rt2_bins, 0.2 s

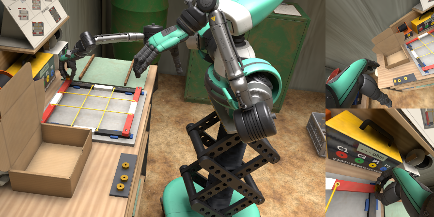R 699 -280 922, 0 0 -100, 79 -61 0, 15, tips 13 31 123, 24 62 125, 6 60 124, -10 40 59, -21 39 53. L 412 323 1268, 0 0 -100, -100 0 0, 96, tips 15 12 123, 21 -106 124, 4 -106 125, -13 -107 122, -28 -104 102. Base. Camera 589 1151 1701, -20 -81 -55, -98 18 9

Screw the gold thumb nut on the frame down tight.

0 128 128 128 129 127 61 254 128 125 130 128 130 129 128 130 129 128 129 127 128 129 127 128 128 128 128 128 128 0 128 128 128 128 128 128 128 128 128 128 128 128 128 128 128 128 128 128
